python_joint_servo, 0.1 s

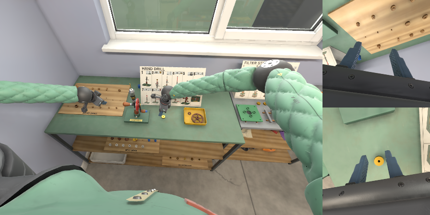R joints 79 5 -124 79 -88 41 -28, 714 182 71, -4 23 -97, 98 20 0, 37. L joints 76 81 -116 112 27 -39 -135, 643 579 169, 55 10 -83, 31 90 32, 60. Torso joints 904. Base. Camera 137 27 896, 59 15 -79, 25 -97 0
right.servo_j([1.386, 0.090, -2.159, 1.378, -1.535, 0.722, -0.484])
right.gripper.move(0.037)
left.servo_j([1.333, 1.408, -2.033, 1.952, 0.472, -0.672, -2.360])
left.gripper.move(0.060)
torso.move(0.904)
base.move(0.000, 0.000, 0.000)

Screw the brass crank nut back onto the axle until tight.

right.servo_j([1.418, 0.026, -2.230, 1.352, -1.572, 0.828, -0.401])
